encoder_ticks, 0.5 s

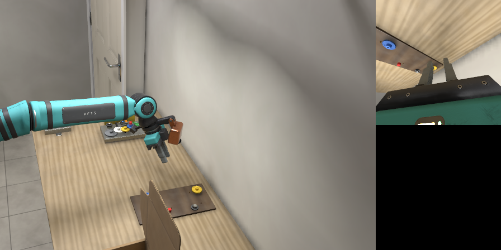R joints 13 12 83 -17 66 44, 820 -234 104, 26 -33 -91, 79 61 0, 26. Base. Camera 54 -1130 988, 59 61 -53, 75 -65 8
2194,2182,2994,1857,2799,2548,26,0,0,2048

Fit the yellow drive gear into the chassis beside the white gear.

2277,2244,2952,1841,2716,2485,26,0,0,2048
